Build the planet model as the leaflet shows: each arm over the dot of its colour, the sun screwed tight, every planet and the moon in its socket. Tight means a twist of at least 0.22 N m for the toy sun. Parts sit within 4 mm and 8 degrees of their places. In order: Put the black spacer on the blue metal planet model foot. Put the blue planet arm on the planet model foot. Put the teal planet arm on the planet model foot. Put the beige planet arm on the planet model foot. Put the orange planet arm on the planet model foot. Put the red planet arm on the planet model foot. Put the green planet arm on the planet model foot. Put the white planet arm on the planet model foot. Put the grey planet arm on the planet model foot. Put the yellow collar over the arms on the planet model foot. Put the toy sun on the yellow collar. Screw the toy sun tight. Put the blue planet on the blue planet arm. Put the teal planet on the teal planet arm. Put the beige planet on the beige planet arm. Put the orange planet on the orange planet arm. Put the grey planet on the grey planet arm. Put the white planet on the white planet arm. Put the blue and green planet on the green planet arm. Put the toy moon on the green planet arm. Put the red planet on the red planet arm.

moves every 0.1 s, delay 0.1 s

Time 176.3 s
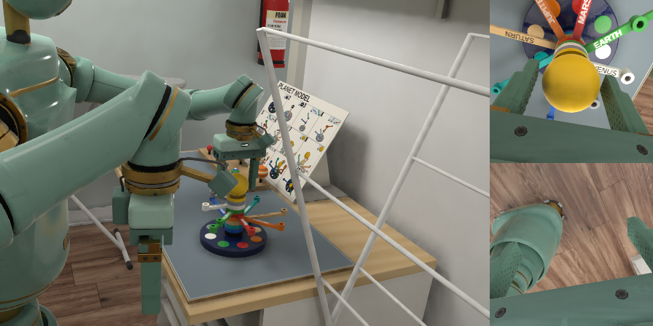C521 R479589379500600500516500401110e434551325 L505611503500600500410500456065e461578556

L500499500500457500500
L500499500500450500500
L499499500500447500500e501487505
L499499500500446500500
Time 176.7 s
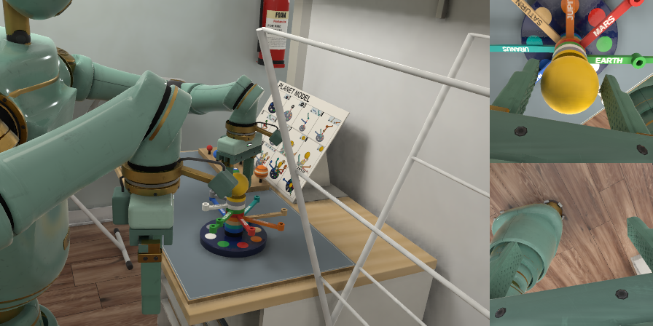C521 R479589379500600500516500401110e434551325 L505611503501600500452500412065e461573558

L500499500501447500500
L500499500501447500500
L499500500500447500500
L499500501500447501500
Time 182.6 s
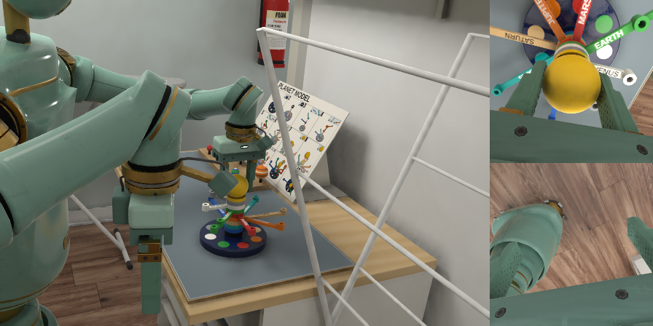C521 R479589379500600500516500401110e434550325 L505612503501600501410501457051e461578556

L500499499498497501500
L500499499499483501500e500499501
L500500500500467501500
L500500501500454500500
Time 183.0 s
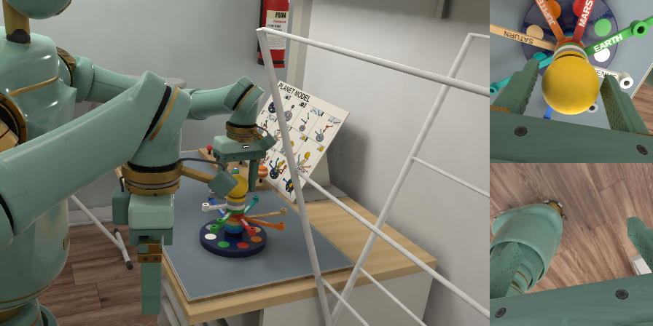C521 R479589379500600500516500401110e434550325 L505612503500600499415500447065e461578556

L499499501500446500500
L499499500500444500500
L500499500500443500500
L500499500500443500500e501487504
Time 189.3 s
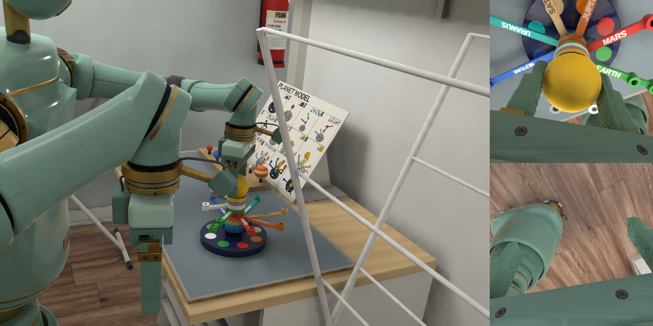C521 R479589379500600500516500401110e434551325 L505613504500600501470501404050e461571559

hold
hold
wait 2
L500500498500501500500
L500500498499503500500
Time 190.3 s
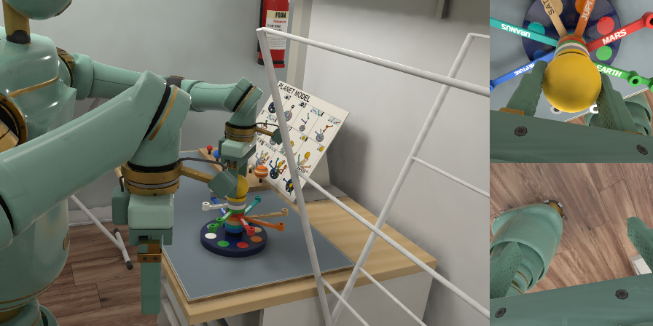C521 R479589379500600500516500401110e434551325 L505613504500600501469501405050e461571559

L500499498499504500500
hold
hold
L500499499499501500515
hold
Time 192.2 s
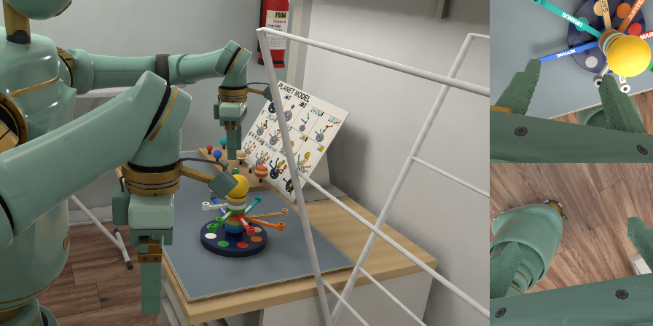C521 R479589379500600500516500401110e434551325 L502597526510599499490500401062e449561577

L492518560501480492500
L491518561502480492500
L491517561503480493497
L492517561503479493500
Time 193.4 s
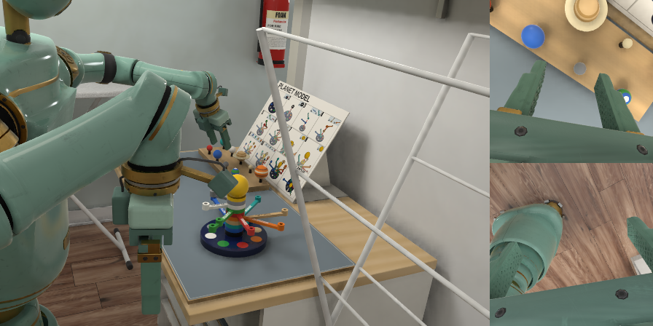C521 R479589379500600500516500401110e434551325 L491621607529590533575500433052e404565597

L495508529504491498497
L497504514502495499500
hold
hold
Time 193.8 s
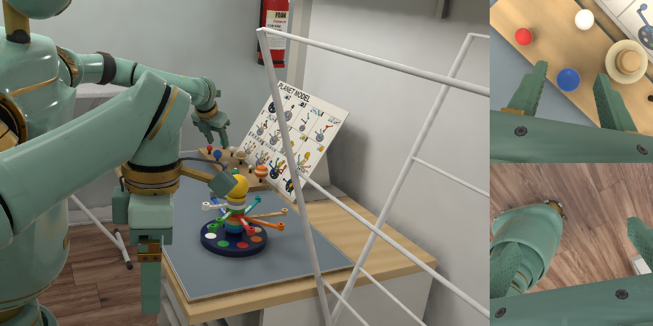C521 R479589379500600500516500401110e434551325 L489625621527587542584500446049e403566597

hold
hold
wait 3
L500499499
hold
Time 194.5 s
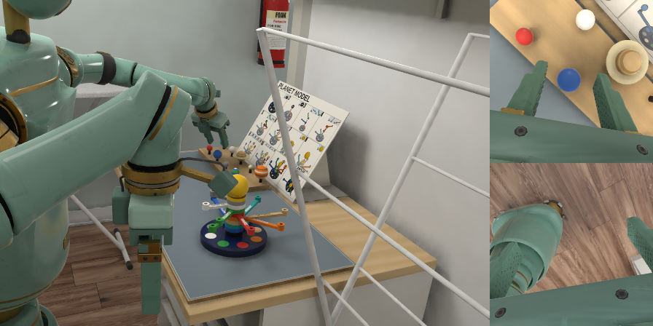C521 R479589379500600500516500401110e434551325 L489625621527587542584500446049e402566597

hold
L500500500
hold
L500501500
L500506500
L500512500
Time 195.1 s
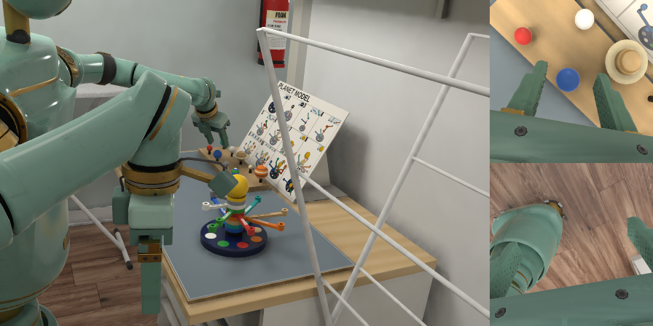C521 R479589379500600500516500401110e434551325 L489625621527587542584500446049e403566597

L500518500
L500520500500499499500
L500518500
L499513500
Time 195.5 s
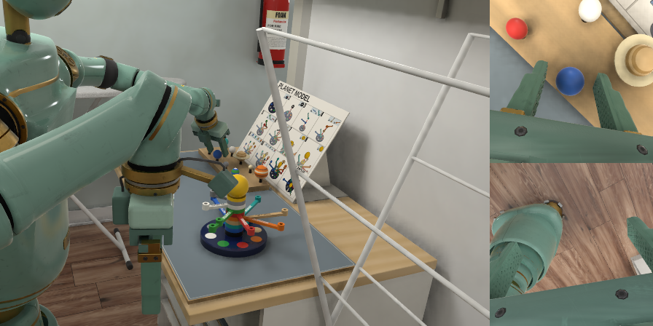C521 R479589379500600500516500401110e434551325 L489633621527587542585500447049e404568596

L499507500
L500502500
hold
hold
L499499500500500500460
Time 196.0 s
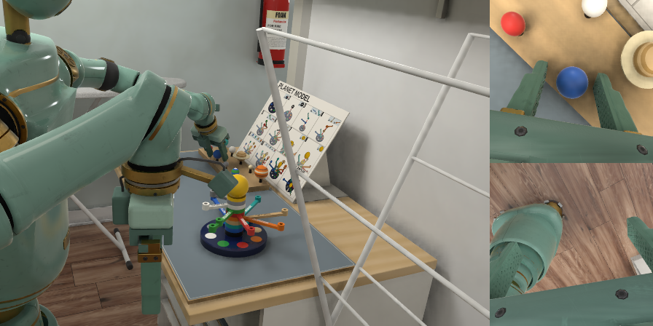C521 R479589379500600500516500401110e434551325 L489636621527587542585500447049e404570596

L499499500500500500460
L500500500500500500460
L500500500500500500490
L500500499500500500490
L500500499500500500490
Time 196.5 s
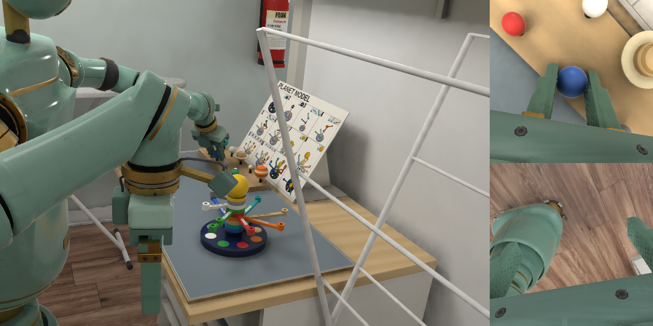C521 R479589379500600500516500401110e434551325 L489636621527587542585500447028e404570596

hold
hold
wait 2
L500494500
L500486500
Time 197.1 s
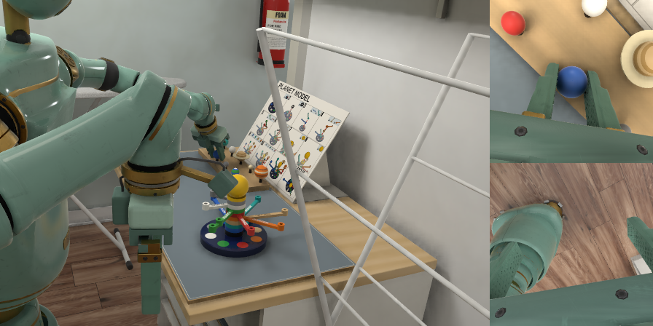C521 R479589379500600500516500401110e434551325 L489636621527587542585500447027e404570596

L500475498
L499469493
L498476475
L498488455500500501500
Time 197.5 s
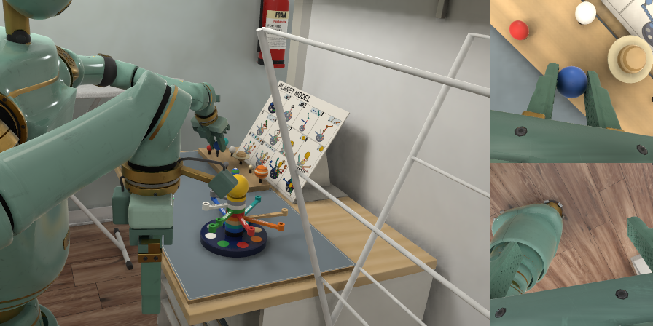C521 R479589379500600500516500401110e434551325 L489626619527586542585500447027e403566597

L498495443
L498498438e513506498
L498499436
L498499437
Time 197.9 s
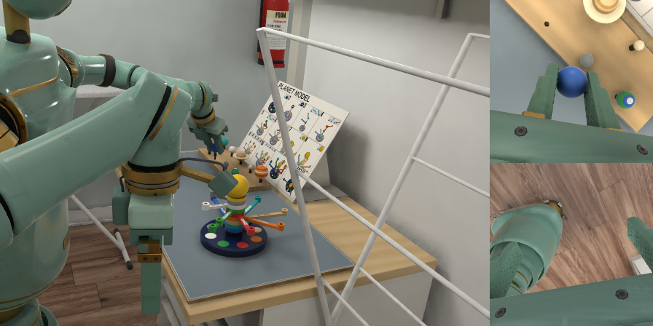C521 R479589379500600500516500401110e434551325 L488623597527586543584500446027e405567596

L497500438
L497500437
L498500437
L498500437
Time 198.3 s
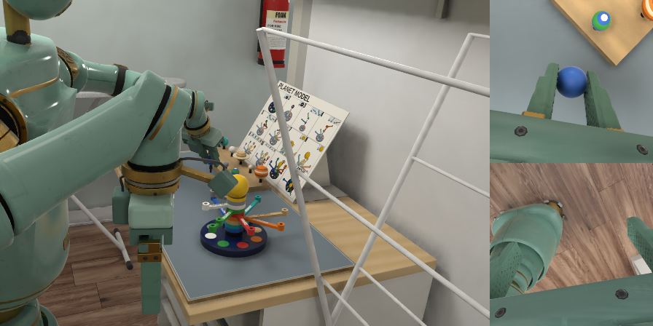C521 R479588379500600500516500401110e434551325 L487622569527586543584500446027e417574593

L498499439500500501500
L498499443
L498499456
L498499471e526490485
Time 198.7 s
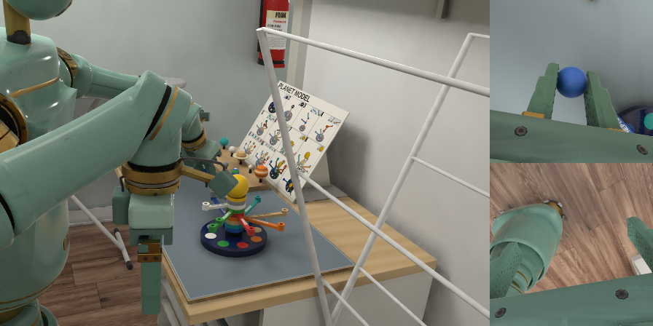C521 R479589379500600500516500401110e434551325 L486622543527586543584500446027e436578582

L499499486
hold
hold
L499500500
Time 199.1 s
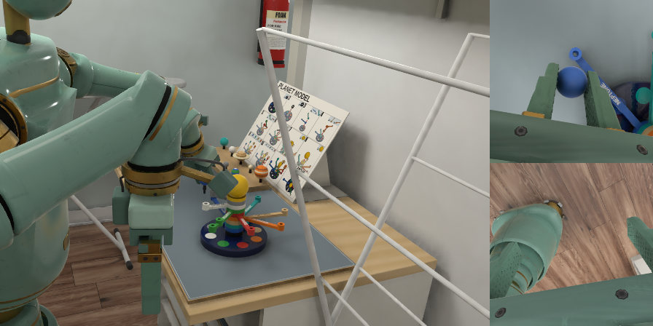C521 R479589379500600500516500401110e434551325 L486622535527587542584500446027e443575578

L499500500
L501500502
L503501504
L503501504
L503500504
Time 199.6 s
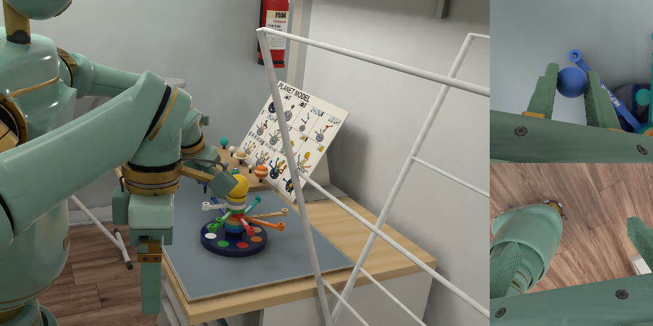C521 R479589379500600500516500401110e434551325 L486622536526587542584500446027e443576578

L503500505
L503500505
L503501504
L503501504
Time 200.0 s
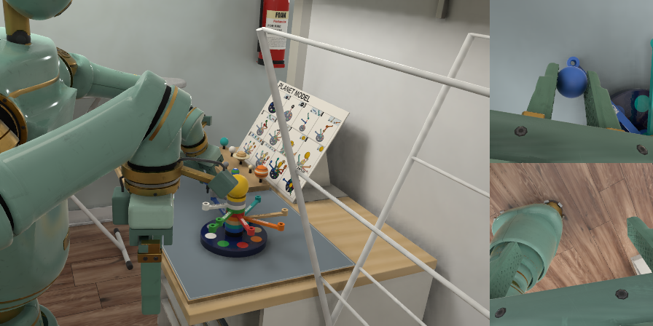C521 R479589379500600500516500401110e434551325 L488623538526587542584500446027e441577579

L503500504
L503500504
L503500504
L503500505
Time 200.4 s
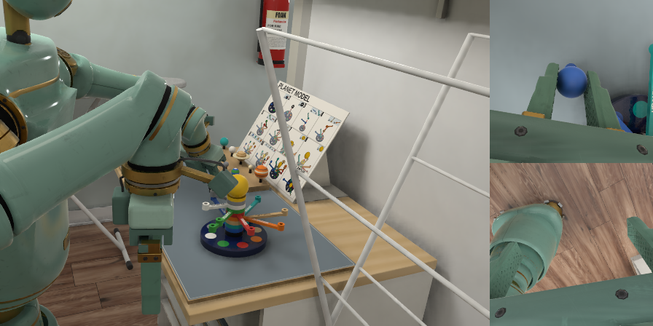C521 R479589379500600500516500401110e434551325 L489623540526587542584500446027e440578580

L503501505
L503501504
L502502503
L501504502
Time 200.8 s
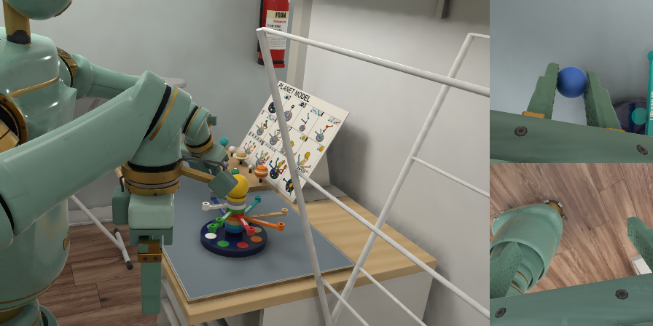C521 R479589379500600500516500401110e434551325 L491624541526587542584500446027e439578580

L501505501
L500505500
L499505500
L500505500
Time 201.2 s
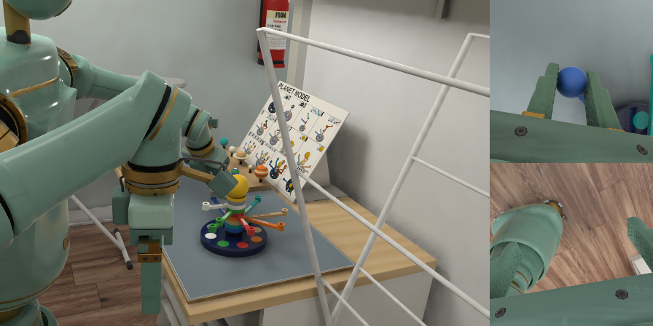C521 R479589379500600500516500401110e434551325 L491626542526587542584500446027e439580580

L500505500
L499505500
L499505500
L500504500
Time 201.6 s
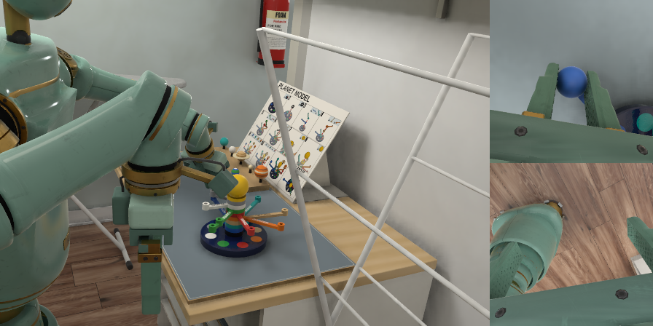C521 R479589379500600500516500401110e434551325 L491628542527587542584500446027e438581580

L500503500
L500500500
hold
hold
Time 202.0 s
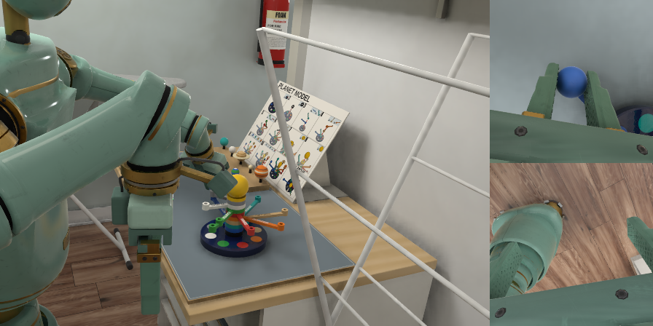C521 R479589379500600500516500401110e434551325 L491629542527586543584501446027e438582579

hold
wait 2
L499500500500500500515
hold
hold
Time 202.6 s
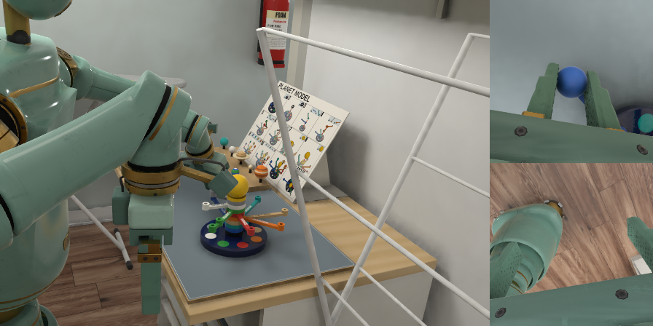C521 R479589379500600500516500401110e434551325 L491629542527587542584500446039e438582580

L500499500
hold
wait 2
L500488500
L500476503
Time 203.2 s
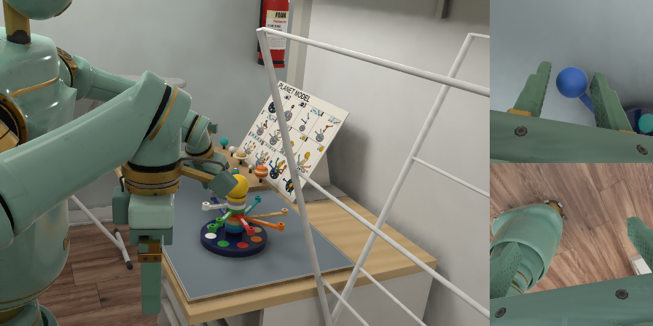C521 R479589379500600500516500401110e434551325 L491628542526587542584501446042e438582580

L500471517
L500473534499500500500
L500486549
L500499559500500499503
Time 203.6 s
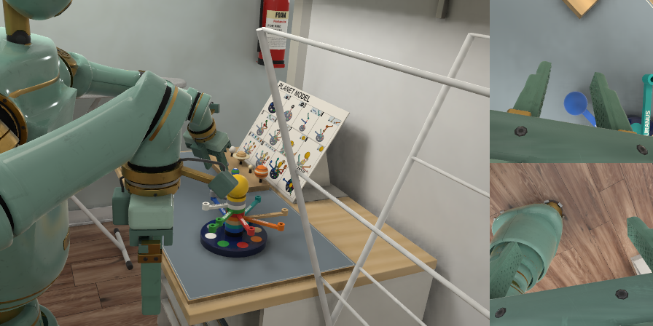C521 R479589379500600500516500401110e434551325 L492617552527587542584500446042e434575585

L500504563
L500504563
L500504563
L500505564
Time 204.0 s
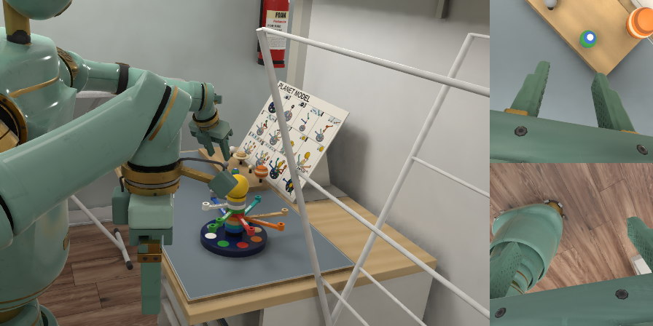C521 R479589379500600500516500401110e434551325 L492619580527587542584500446045e417572593

L500505563
L500504563500500499503
L500504563
L500505563
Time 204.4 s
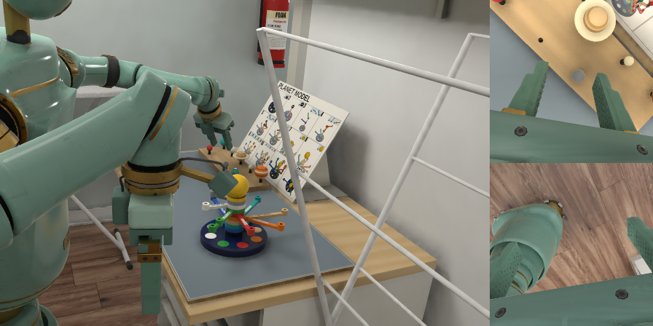C521 R479589379500600500516500401110e434551325 L492621608527587542584500446048e407567596

L501505563
L501505563
L501504561
L500504557501500499503
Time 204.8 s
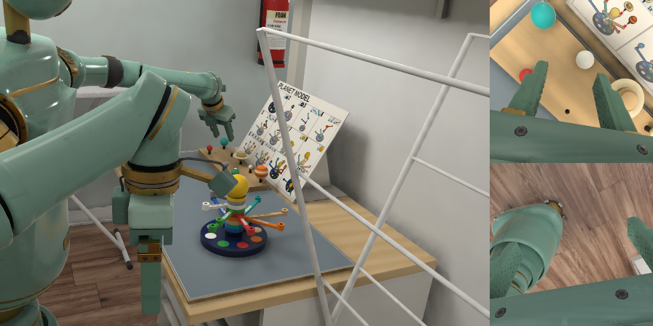C521 R479589379500600500516500401110e434551325 L492623636527587541584500446048e407568596

L500503544
L501503528
L501501514
L500501503501500500500
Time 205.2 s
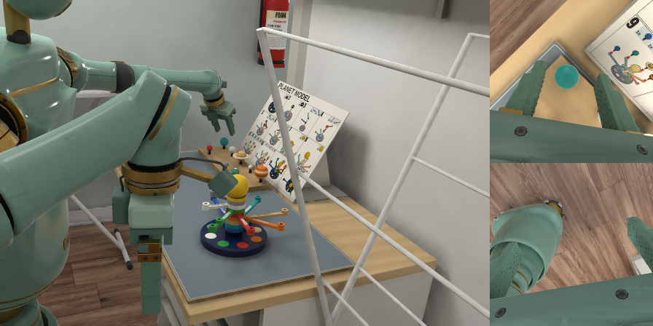C521 R479589379500600500516500401110e434551325 L492624653527587541584499446051e415571594

hold
hold
hold
hold
L501506500
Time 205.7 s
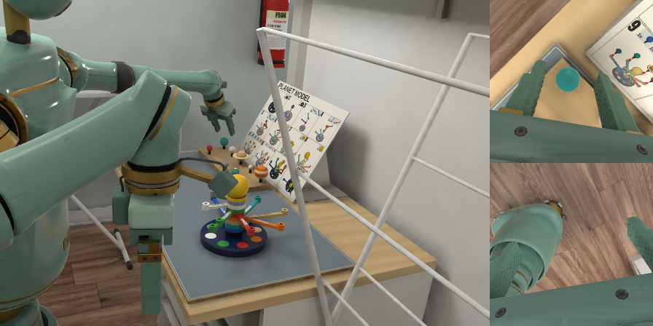C521 R479589379500600500516500401110e434551325 L492624653527587542584500446051e415571594

L501513500
L500519500
L499521500
L499518500
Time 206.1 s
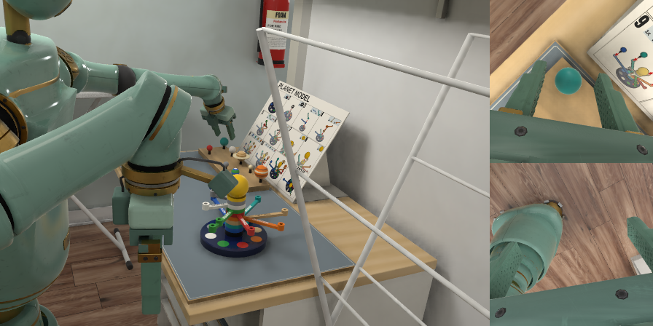C521 R479589379500600500516500401110e434551325 L493630653527587542584500446051e417573593

L499513500
L500507499
hold
L500499500
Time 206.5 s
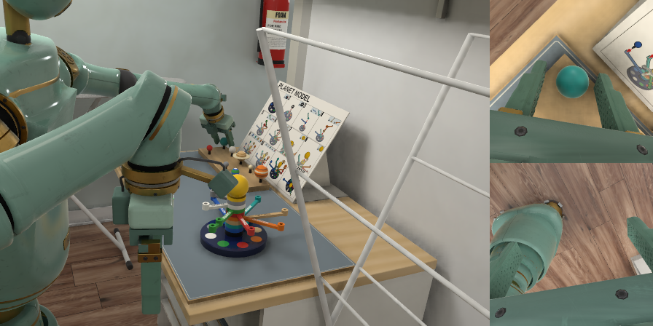C521 R479589379500600500516500401110e434551325 L493636653527587542584500446051e418575592

hold
L500499500500499500460
L500499500501499500460
L499499500501500500470
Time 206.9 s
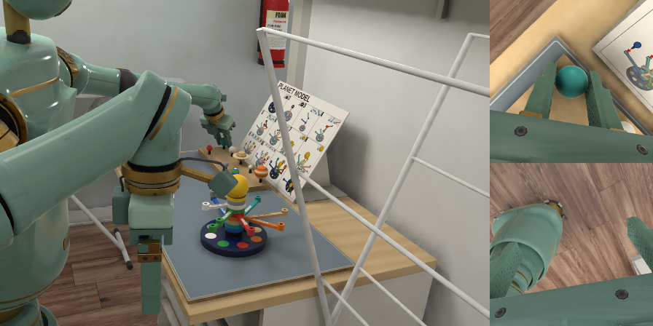C521 R479589379500600500516500401110e434551325 L493636653527587542585500447029e418575592

hold
L500500500
hold
hold
